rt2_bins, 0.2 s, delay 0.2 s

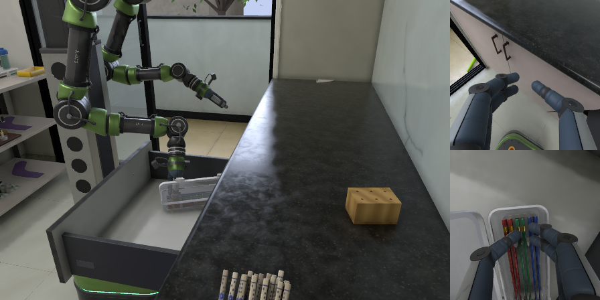R 275 -226 51, -15 1 -99, -28 96 5, 13, tips 0 -16 146, 12 14 147, -12 14 147. L 420 218 248, 69 32 -64, 42 -91 0, 20, tips 0 20 145, 12 -18 147, -12 -18 147. Base. Camera 557 -1309 727, -8 91 -42, 100 8 -1

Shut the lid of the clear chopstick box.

0 129 128 139 128 128 128 229 128 128 128 128 128 128 128 128 128 128 128 128 128 128 128 215 128 128 128 128 128 128 128 128 128 128 128 128
